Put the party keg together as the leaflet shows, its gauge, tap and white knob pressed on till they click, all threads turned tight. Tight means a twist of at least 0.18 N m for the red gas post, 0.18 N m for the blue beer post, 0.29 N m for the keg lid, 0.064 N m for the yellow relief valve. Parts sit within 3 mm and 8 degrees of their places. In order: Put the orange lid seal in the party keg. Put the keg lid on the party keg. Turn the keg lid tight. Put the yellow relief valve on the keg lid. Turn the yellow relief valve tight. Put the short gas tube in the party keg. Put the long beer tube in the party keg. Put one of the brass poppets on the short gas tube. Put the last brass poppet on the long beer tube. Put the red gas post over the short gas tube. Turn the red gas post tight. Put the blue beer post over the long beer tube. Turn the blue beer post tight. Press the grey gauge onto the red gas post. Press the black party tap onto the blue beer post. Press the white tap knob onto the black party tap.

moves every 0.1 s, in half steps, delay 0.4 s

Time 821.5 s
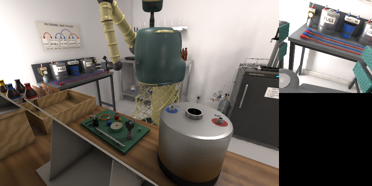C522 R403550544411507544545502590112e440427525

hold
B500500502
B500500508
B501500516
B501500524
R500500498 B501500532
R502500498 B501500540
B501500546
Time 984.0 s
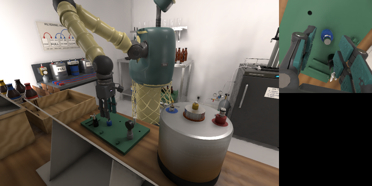C522 R462582391500600500459500409042e397453462

R500538500
R502524502500500500500
R502510502
hold
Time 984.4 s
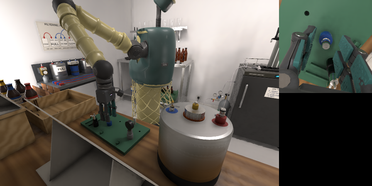C522 R461590390500600500460500408042e398457457

hold
hold
R500500500500500500470
hold
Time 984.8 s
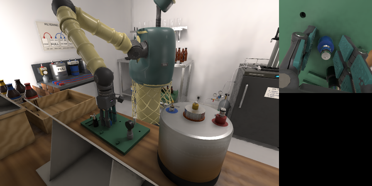C522 R461595390500600500460500408042e398458455

hold
hold
R502494502
R504472500500494500500
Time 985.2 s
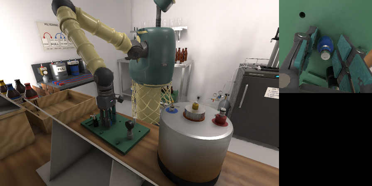C522 R461595390500600500460500408028e398458455

R508448496500486500500
R518432491500470502500
R529428485500454502500
R537434480502444500500
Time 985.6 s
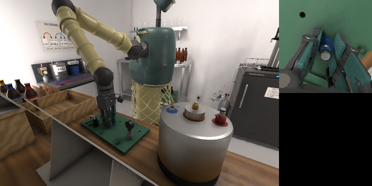C522 R461594390500600500460500408023e398458456

R539442478502442500500
R541448476500442500500
R545448474500442500500e519490485
R549450474500442500500
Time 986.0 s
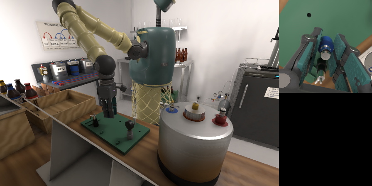C522 R466580387500600500486500401023e397455460

R549454472500442500500
R549456472500442500500
R551458470500442500500
R553458470500442500500
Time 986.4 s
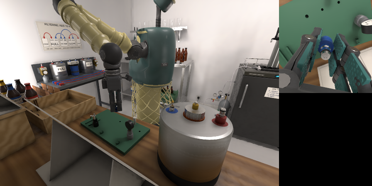C522 R475568382500600500530500404023e400454457

R553460470500442500500
R553462470498442500500
R553464468498442498500
R555464468500440498500
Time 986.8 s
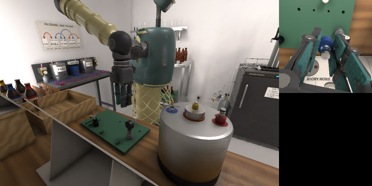C522 R485559375499600501567501426023e405453452

R555464468500442500500e541492470
R555466468500442500500
R557466469498442500500
R557470469498442500500
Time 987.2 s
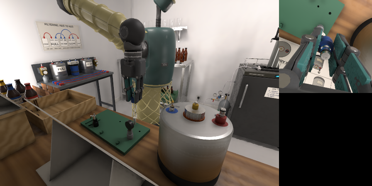C522 R497551369500600500593500462023e412452445

R558472467500442500500
R558474465500442500500
R560476465498444500500
R560482467498452500500
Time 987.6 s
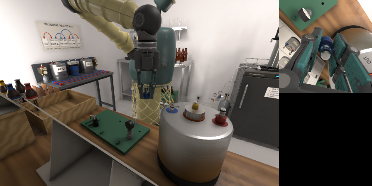C522 R509544361500600500600500505023e421451438

R560488467500460500500
R543502476500476500500e543502476
R525514487498490498500
R508512496498498498500
